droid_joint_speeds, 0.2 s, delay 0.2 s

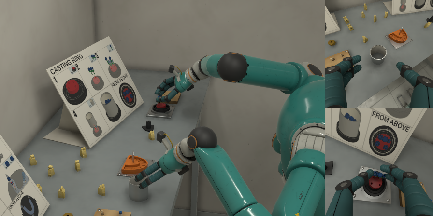R joints 153 -11 131 124 137 63 153, 618 -299 921, 79 -4 -61, 18 -94 29, 20, tips 0 -20 145, 12 11 144, -12 22 146. L joints 31 79 26 130 -96 76 -74, 492 300 946, 61 -35 -71, -50 -87 0, 80, tips 0 49 145, 12 -48 146, -12 -48 146. Torso joints 346. Base. Camera 193 1479 1706, 21 -89 -42, -97 -23 0

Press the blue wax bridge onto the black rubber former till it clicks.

[-0.06, -0.01, 0.02, 0.00, 0.08, 0.01, -0.03, 0.96, 0.000, 0.000, 0.000, 0.000, 0.000, 0.000, 0.000, 0.000, 0.000, 0.00, 0.00, 0.00, 0.00, 0.00, 0.00, 0.00, 0.37, 0.000, 0.000, 0.000, 0.000, 0.000, 0.000, 0.000, 0.000, 0.000, 0.000, 0.000, 0.000, 0.00]
